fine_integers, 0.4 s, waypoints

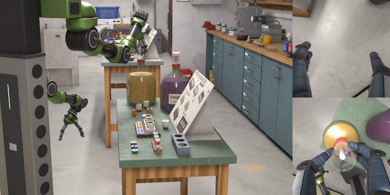R 793 -92 1059, 18 -10 -98, -34 -94 3, 28, tips 0 -22 144, 12 23 146, -12 23 146. L 531 275 527, 0 0 -100, -88 48 0, 126, tips 0 75 145, 12 -74 147, -12 -74 147. Base. Camera -1448 -1492 1415, 83 50 -24, 52 -86 -1
79336,-9166,105915,30127,-5306,3016,2790,0,-2200,14369,1151,2285,14598,-1152,2315,14603,53076,27539,52669,15999,-27037,-8,12610,0,7518,14543,1151,-7408,14653,-1152,-7408,14653,0,0,0

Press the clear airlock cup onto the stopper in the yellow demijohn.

79374,-9123,104508,30126,-5305,3019,1294,0,887,12873,1151,-302,13510,-1151,-295,13599,53086,27539,52666,15997,-27035,-18,12610,0,7519,14542,1152,-7410,14652,-1151,-7410,14652,-5,-5,-2
